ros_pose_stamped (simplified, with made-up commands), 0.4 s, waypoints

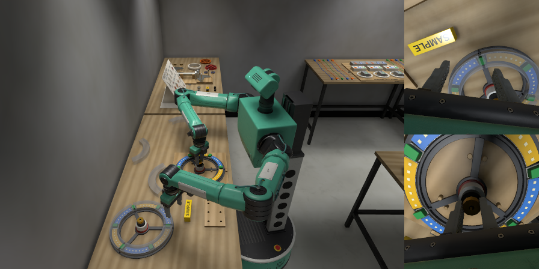R 404 -15 83, 0 0 -100, -78 -62 0, 27. L 578 338 128, 0 0 -100, 66 75 0, 73. Base. Camera 577 1145 1104, -13 -80 -58, -99 17 -1
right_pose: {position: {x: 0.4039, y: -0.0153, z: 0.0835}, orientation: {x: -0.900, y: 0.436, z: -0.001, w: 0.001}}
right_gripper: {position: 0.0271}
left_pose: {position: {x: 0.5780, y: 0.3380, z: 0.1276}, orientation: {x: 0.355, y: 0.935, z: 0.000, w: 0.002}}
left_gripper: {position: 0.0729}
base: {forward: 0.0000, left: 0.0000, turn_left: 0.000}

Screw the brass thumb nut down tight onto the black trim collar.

right_pose: {position: {x: 0.4039, y: -0.0153, z: 0.0835}, orientation: {x: -0.853, y: 0.521, z: -0.001, w: 0.000}}
right_gripper: {position: 0.0000}
left_pose: {position: {x: 0.5781, y: 0.3380, z: 0.1275}, orientation: {x: 0.359, y: 0.933, z: 0.001, w: -0.001}}
base: {forward: 0.0000, left: 0.0001, turn_left: 0.000}
